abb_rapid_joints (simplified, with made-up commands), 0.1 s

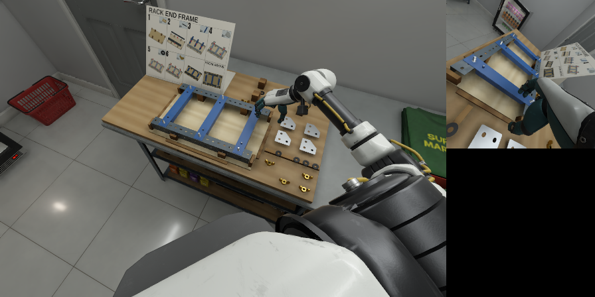R joints 4 52 96 75 -66 -40, 446 -420 116, 5 1 -100, 76 65 4, 68, tips 15 5 125, 24 88 126, 6 88 125, -10 40 66, -22 39 59. Torso joints 440. Base. Head -26 57. Camera 54 -36 709, 48 -23 -84, -44 -90 0
MoveAbsJ [4.4,51.6,95.6,75.3,-65.6,-40.3], v10, fine, tool0;
g_MoveTo 67.7;
Set_thumb [14.6,5.5,124.6];
Set_index [23.7,88.2,125.6];
Set_middle [6.4,88.2,125.5];
Set_ring [-10.1,40.2,65.7];
Set_little [-21.8,38.8,59.2];
Set_torso [440.2];
Set_base [0.0,0.0,0.0];
Set_head [-25.9,57.3];

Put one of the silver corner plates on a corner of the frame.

MoveAbsJ [7.2,56.3,84.3,83.9,-66.9,-50.1], v500, fine, tool0;
g_MoveTo 68.1;
Set_thumb [14.7,5.2,124.5];
Set_index [23.6,88.4,125.6];
Set_middle [6.3,88.4,125.5];
Set_ring [-10.2,40.3,65.8];
Set_little [-21.5,38.8,59.2];
Set_base [0.2,0.0,0.0];
